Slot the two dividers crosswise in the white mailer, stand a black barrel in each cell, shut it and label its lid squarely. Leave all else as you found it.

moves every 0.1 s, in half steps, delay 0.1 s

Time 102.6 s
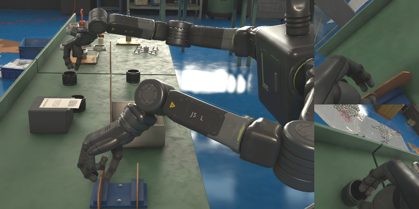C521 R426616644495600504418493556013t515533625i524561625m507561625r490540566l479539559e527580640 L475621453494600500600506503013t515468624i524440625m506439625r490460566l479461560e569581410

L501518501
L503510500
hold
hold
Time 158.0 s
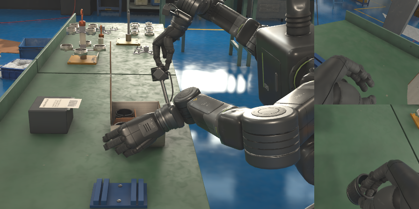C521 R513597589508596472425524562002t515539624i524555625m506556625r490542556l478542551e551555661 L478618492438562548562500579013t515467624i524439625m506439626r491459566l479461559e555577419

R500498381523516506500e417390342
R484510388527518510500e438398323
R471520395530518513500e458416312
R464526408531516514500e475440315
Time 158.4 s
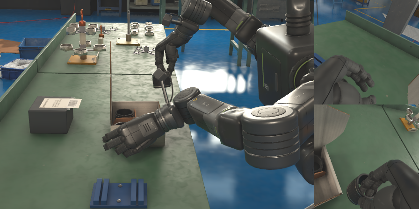C521 R512597565502599488432510573002t515539624i524555625m506556625r490542556l478542551e534534629 L478618492438562548562500579013t515467624i524439625m506439626r491459566l479461559e555577419

R462526422528514514500e489466335
R469524441523512511500e492490374
R480516463514508508500
R490506484
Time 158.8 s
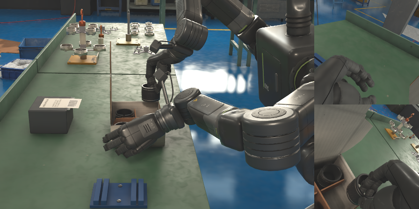C521 R504603549493599510441488580002t515539624i524555625m506556625r490542556l478542551e531526595 L478618492438562549562500579013t515467624i524439625m506439626r491459566l479461559e555577419

R499500499501500501500
hold
hold
hold
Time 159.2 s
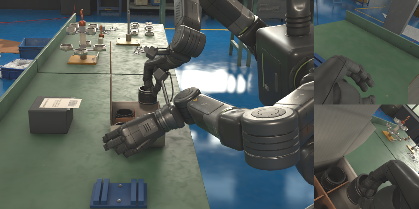C521 R503604547491599513443485580002t515539624i524555625m506556625r490542556l478542551e530527590 L478618492438562549562500579013t515467624i524439625m506439626r491459566l479461559e555577419

hold
R500500503
R501500504
R501500504
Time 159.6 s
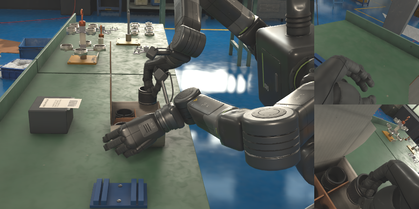C521 R503604547491599513442485580002t515539624i524555625m506556625r490542556l478542551e530527590 L478618492438562549562500579013t515467624i524439625m506439626r491459566l479461559e555577419

hold
hold
R503512506496500501500
R503528508493500501500
R503548508
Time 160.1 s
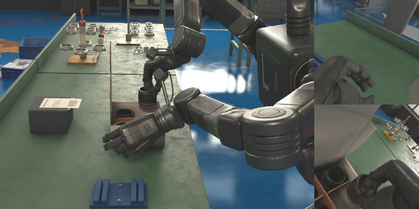C521 R503605547491599512442485580002t515539624i524555625m506556625r490542556l478542551e529527591 L478618492438562549562500579013t515467624i524439625m506439626r491459566l479461559e555577419

R501560504
R501558501
R504550501
R503536503
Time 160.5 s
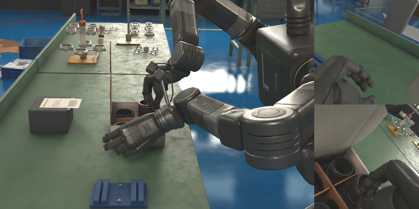C521 R503617548491599510442487581002t515539624i524555625m506556625r490542556l478542551e526533590 L478618492438562549562500579013t515467624i524439625m506439626r491459566l479461559e555577419

R503524503
R501512501
hold
hold
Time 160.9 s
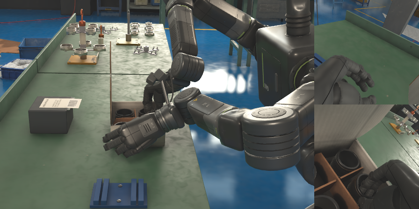C521 R503623548491599510442487581002t515539624i524555625m506556625r490542556l478542551e524537588 L478618492438562549562500579013t515467624i524439625m506439626r491459566l479461559e555577419

hold
Rt501508498i499496499m500496498
R503496503t500499500i500499500m500499500
Ri500501500m500501500
Rt500499500i500502500m500502500
Rt500499500i500503500m500503500
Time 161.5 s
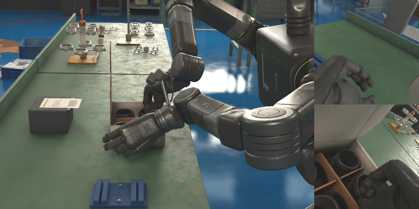C521 R503623548491599510442487581005t515537624i524556626m506556625r490542556l478542551e524537588 L478618492438562549562500579013t515467624i524439625m506439626r491459566l479461559e555577419

Rt500498500i500503500m500503500
hold
Rt500498500i500503500r500500503l500499503
Ri500502500r500499504
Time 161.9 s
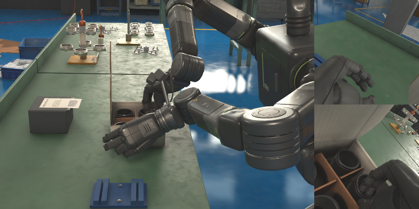C521 R503623548491599510442487581010t514535624i524559626m506560625r490542556l478542551e524537588 L478618492438562549562500579013t515467624i524439625m506439626r491459566l479461559e555577419

Rr500499503
Rr500500502l501498503
Rr500500502
Rt500499500l501499502
Rr500500502l500500501
R501490501r500500502l500500501
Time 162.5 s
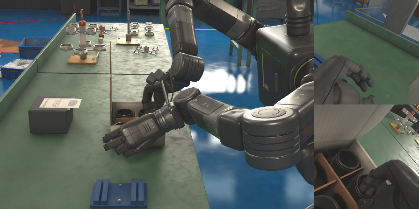C521 R503623548491599510442487581012t515534624i524561626m506560625r490541561l479539556e524537588 L478618492438562549562500579013t515467624i524439625m506439626r491459566l479461559e555577419

R501474501
R501450501r500499501l500500501
R501428501r500499502l500500502
R500424503497490503500e528456525
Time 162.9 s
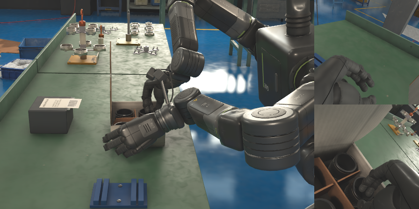C521 R503618548491599510442487581012t515533624i524561626m506560625r490541563l479539557e525534590 L478618492438562549562500579013t515467624i524439625m506439626r491459566l479461559e555577419

R497442503496478507500r500500502
R494462503497468511500l501500501
R493470504497464511500
R493474504497464511500r500500501
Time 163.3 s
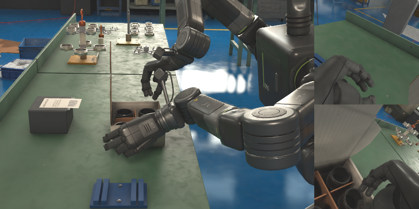C521 R502606548485599506433485572012t515533624i524561626m506560625r490540565l479539559e530526596 L478618492438562549562500579013t515467624i524439625m506439626r491459566l479461559e555577419

R493476504496464510500
R493476504496464510500
R492476506496464513500
R492476506496464513500
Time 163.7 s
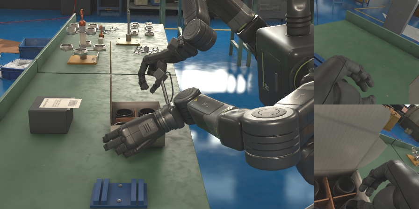C521 R500601548477597498417481552012t515533624i524561626m506560625r490540566l479539559e533524606 L478618492438562549562500579013t515467624i524439625m506439626r491459566l479461559e555577419

R492478506496464510500
R490478504496464510500
R490478504496464513500e517508559
R492478503496464513500e520510562
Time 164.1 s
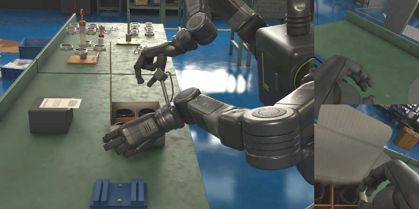C521 R497596548471595489408475530012t515533624i524561626m506560625r490540566l479539559e536524618 L478618492438562549562500579013t515467624i524439625m506439626r491459566l479461559e555577419

R493478504496464513500e519518564
R490480504494466511500e519524564
R489480506496468510500e519526561
R492484506497472508500
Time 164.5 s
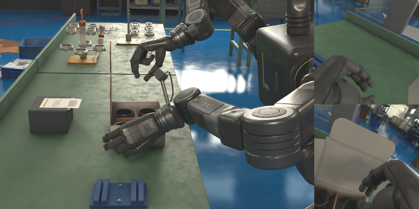C521 R494592548467592478406467505012t515533624i524561626m506560625r490540566l479539559e540528632 L478618492438562549562500579013t515467624i524439625m506439626r491459566l479461559e555577419

R494486503497480508500
R499492501497488506500
R500496500
hold
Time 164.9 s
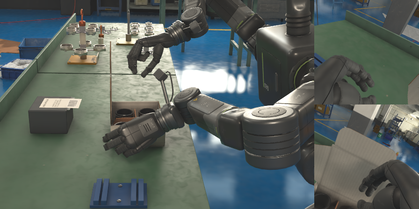C521 R493589549466589471408462491012t515533624i524561626m506560625r490540566l479539559e543532640 L478618492438562549562500579013t515467624i524439625m506439626r491459566l479461559e555577419

hold
hold
R503492500e496506504 L501492501e504514499
R506480500e489518511 L503478503e514538497
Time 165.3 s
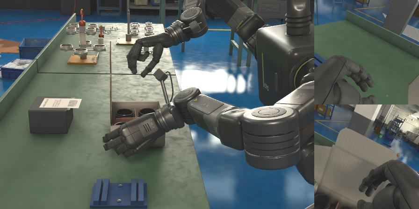C521 R493589549466589471408462491012t515533624i524561626m506560625r490540566l479539559e543532640 L478618492438562549562500579013t515467624i524439625m506439626r491459566l479461559e555577419

R504464501e486520517 L503462500501500501500e523546500
R504450501e490514516 L504450499e527540504
R504444501e493506513 L503444500e523530511
R503450500e496498507 L501450501e520516514
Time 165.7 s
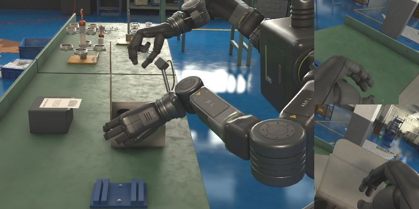C521 R493581549466589471408462491012t515533624i524561626m506560625r490540566l479539559e541535643 L479609492438561549562500579013t515467624i524439625m506439626r491459566l479461559e559585419

R500460500e497490503 L500458500e518504515
R500460500e499488501 L500460500e518502515
R500460500e500486503 L501460501e517502517
R501460501e500488503 L501460501e517504520
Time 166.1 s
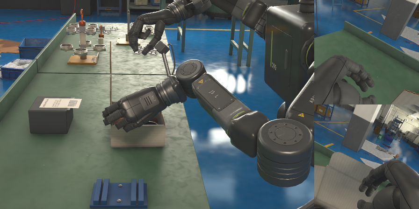C521 R493571548466589471408462491012t515533624i524561626m506560625r490540566l479539559e540533644 L478600492438561549562500579013t515467624i524439625m506439626r491459566l479461559e563586422

R500456500e499490501 L500456500e517508525
R500460500e497492500 L500460500e519514530
R500468500e497498500 L501470501e521522535
R500480500e494508500 L501482501500500500500e523532540
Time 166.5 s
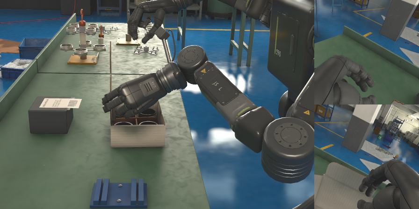C521 R493563548466589471408462491012t515533624i524561626m506560625r490540566l479539559e540531644 L478592492438561549562500578013t515467624i524439625m506439626r491459566l479461559e567588427

Re494516500 L503492500e519538535
R501500501 Le509526520
hold
R503494500500500500500 L500494500
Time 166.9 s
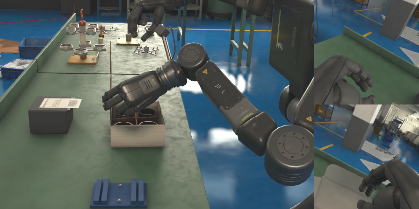C521 R493562549466589471408462491012t515533624i524561626m506560625r490540566l479539559e539533644 L478591492438561549562500578013t515467624i524439625m506439626r491459566l479461559e570594433

hold
hold
R504500496497500497500
R510504490491500492500
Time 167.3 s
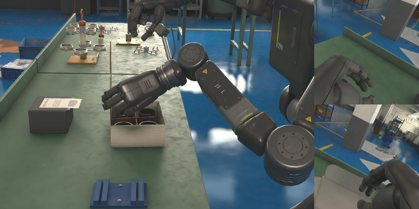C521 R493562549467590470408463491012t515533624i524561626m506560625r490540566l479539559e539533644 L478591492438561549562500578013t515467624i524439625m506439626r491459566l479461559e570594434

R517506483483498486500
R523508474474498477500
R528512469467500470500e499514501
R535510462459502462500e499520504
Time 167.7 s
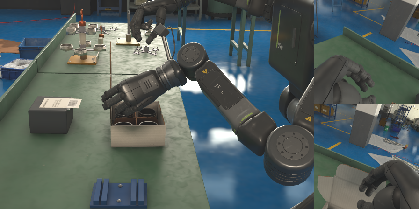C521 R497564544479588457404474495012t515533624i524561626m506560625r490540566l479539559e539535644 L478591492438561549562500578013t515467624i524439625m506439626r491459566l479461559e570594434

R542508457450502454500e501522504
R548500452445504445500e500530506
R551490452440506438500e501532507
R554482452436510428500e501536507
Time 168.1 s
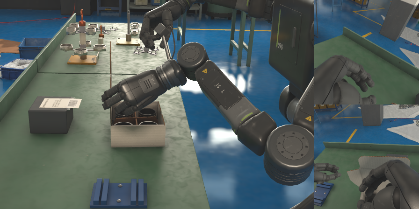C521 R506565533506569428400509501012t515533624i524561626m506560625r490540566l479539559e539540645 L478591492438561549562500578013t515467624i524439625m506439626r491459566l479461559e570594434

R551466455432512418500e503536506 L503498500
R545452460429514410500e504538504
R534438469426516398500e507540507
R523428480425518389500e509542508
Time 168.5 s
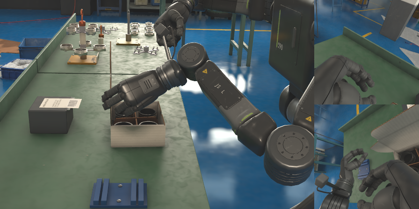C521 R517555523524514404425565490012t515533624i524561626m506560625r490540566l479539559e539547646 L478591492438561549562500578013t515467624i524439625m506439626r491459566l479461559e570594433

R504422493425518383500e510544507
R484418507423518376500e513548510
R465418524422516372500e516546510
R449430540422512369500
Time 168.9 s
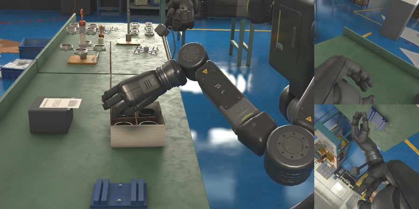C521 R515536522493450413494587451012t515533624i524561626m506560625r490540566l479539559e541556648 L478591492438561549562500578013t515467624i524439625m506439626r491459566l479461559e570594433

R432444554419508363500
R418462565417506365500
R408482575415506365500
R407502582412504370500e526544511
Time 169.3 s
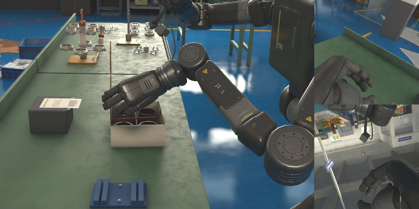C521 R496526536431448450548519414012t515533624i524561626m506560625r490540566l479539559e545566650 L478591492438561549562500578013t515467624i524439625m506439626r491459566l479461559e570594433

R407524591408504372500e527544510
R414544592405506377500e528542508
R423562589408508386500e528538508
R432576591406512393500e528534508
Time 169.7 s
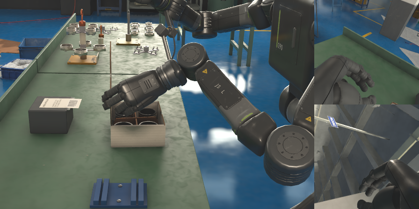C521 R476535555405504470518427434012t515533624i524561626m506560625r490540566l479539559e550574652 L478591492438561549562500578013t515467624i524439625m506439626r491459566l479461559e570594433

R445588586409516401500e528532508
R459592578413518408500e527528507
R472594574418522415500e527524507
R485594567423526424500e525522506
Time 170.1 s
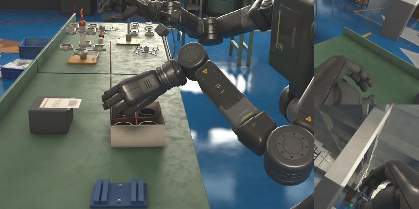C521 R465555573421548462451413493012t515533624i524561626m506560625r490540566l479539559e557580654 L478591492438561549562500578013t515467624i524439625m506439626r491459566l479461559e570594433

R495590559432528432500e523518506
R502586552440528438500e520516506
R507578544447526445500e518512504
R511568537455526452500e516510504
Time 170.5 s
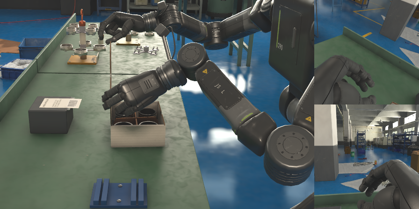C521 R464575585439560449421454540012t515533624i524561626m506560625r490540566l479539559e562585656 L478591492438561549562500578013t515467624i524439625m506439626r491459566l479461559e570594433

R516558532462524459500e516508504
R517548525470520468500e513508504
R513534518477516475500e508504503
R511524511484512482500e504502501
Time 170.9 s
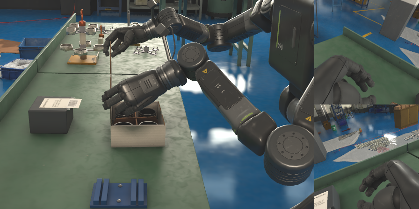C521 R468588591447561441421491561012t515533624i524561626m506560625r490540566l479539559e566587657 L478591492438561549562500578013t515467624i524439625m506439626r491459566l479461559e570594433

R509514506491508489500
hold
hold
R501498499500500500500
hold
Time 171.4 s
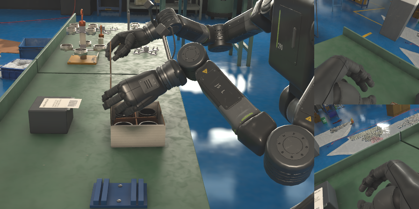C521 R469591593449562440424500565012t515533624i524561626m506560625r490540566l479539559e566587657 L478591492438561549562500578013t515467624i524439625m506439626r491459566l479461559e570594433

hold
hold
hold
R503496497
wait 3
R503498489t500495500i500504500m500505500 L504488504496504499500t500504500i500496500m500496500
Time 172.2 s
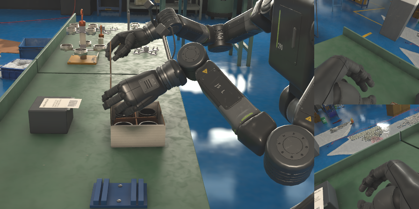C521 R469591592449562440424500565012t515533624i524561626m506560625r490540566l479539559e566587657 L478591492438561549562500578013t515467624i524439625m506439626r491459566l479461559e570594433

R504498479t500494500i500505500m500506500 L504478510490508499500t500506500i500495500m500495500
R504498470 L506462517484514501500i500495500
R503496466 L507452524479518502500
R504496462i500501500 L507444532476520502500
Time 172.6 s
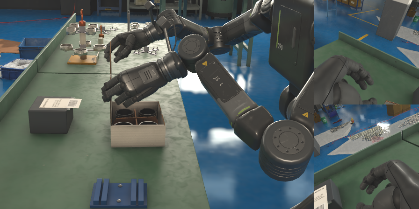C521 R469591588449562440424500565023t514528624i524566626m506566625r490540566l479539559e564589654 L479586495442565548568506573023t515472624i524434625m506434626r491459566l479461559e568592434

R504496465 L506442534473522502500
R506498469 L504440538472524503500
R503498477 L502444538473524502500e460452511
R503498486 L500448540473522502500e459450516
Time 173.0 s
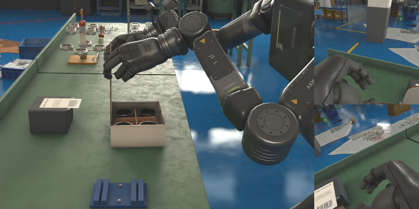C521 R470591581449562440424500565024t514527624i524566626m506566625r490540566l479539559e561592649 L480574502448574543578520559024t515473624i524434625m506434626r491459566l479461559e559584436

L499452544473522502500
L497460548473524502500
R503496500 L496464550473524502500
L493470552473524502500
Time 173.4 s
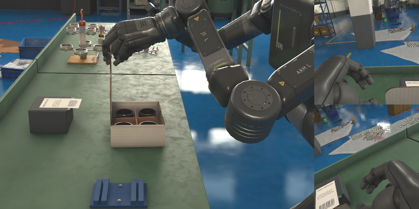C521 R470591580449562440424500565024t514527624i524566626m506566625r490540566l479539559e560593648 L479566512454582536586531540024t515473624i524434625m506434626r491459566l479461559e551575440

L492478557473522502500
L489486559475522500500
L489496559475522500500
L489516548482516499500e482484530
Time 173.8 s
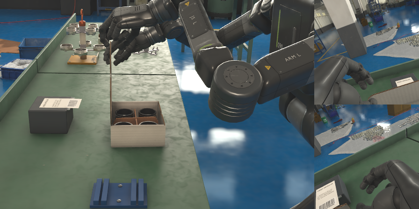C521 R470590580449562440424500565024t514527624i524566626m506566625r490540566l479539559e560592648 L477562524460588526591537518024t515473624i524433625m506434626r491459566l479461559e543567448

L490534535489510500500
L493536521
L494532511
L499518504
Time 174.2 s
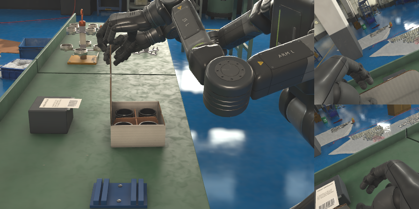C521 R470591580449562440424500565024t514527624i524566626m506566625r490540566l479539559e560592648 L474569531461590522592538509024t515473624i524433625m506434626r491459566l479461559e541567453

hold
hold
L503498497
hold
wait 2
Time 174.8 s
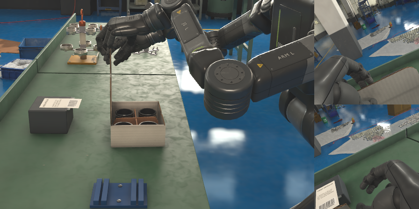C521 R470591580449562440424500565024t514527624i524566626m506566625r490540566l479539559e560592648 L474571531461589522592538509024t515473624i524433625m506434626r491459566l479461559e541568454

L503498494
hold
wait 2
Lt500494500i500505500m500506500
L503500500
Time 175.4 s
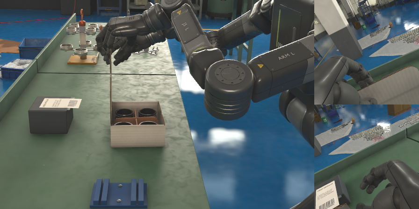C521 R470591580449562440424500565024t514527624i524566626m506566625r490540566l479539559e560592648 L474571531461589522592538509024t515473624i524433625m506434626r491459566l479461559e541568453

Li500506500m500506500
Lt500495500i500506500m500506500
Lt500496500i500506500m500506500
Lt500496500i500506500m500506500
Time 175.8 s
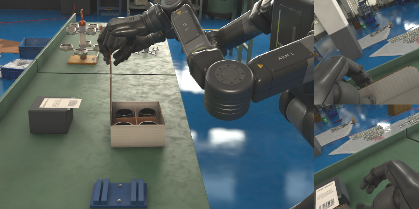C521 R470591580449562440424500565024t514527624i524566626m506566625r490540566l479539559e560592648 L474571531461589522592538509011t515466624i524440626m506441626r491459566l479461559e541569454

L510498499499500510500t500495500i500506500m500506500
L520500500497500520500t500495500i500506500
L527504498497500528500t500499499i499502499m500502499
L528508500496500535500t501493497i498504497m500503497r500500499l500500499
